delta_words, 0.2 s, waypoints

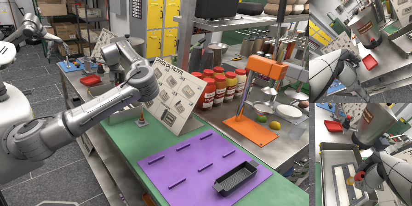R -192 526 1043, -3 99 -14, 22 14 96, 24, tips 15 30 134, 26 69 135, 6 70 135, -11 64 132. L -581 444 1287, 0 100 0, -72 0 -69, 104, tips 9 10 133, 25 -112 135, 7 -113 135, -11 -113 131. Base. Camera 676, 2 51 86, 100 -4 0

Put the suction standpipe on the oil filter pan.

R left 1 down 4 near 2 tipaway 1 ccw 1 close 15t499515496i498492498m500492497 L left 1 B500500500
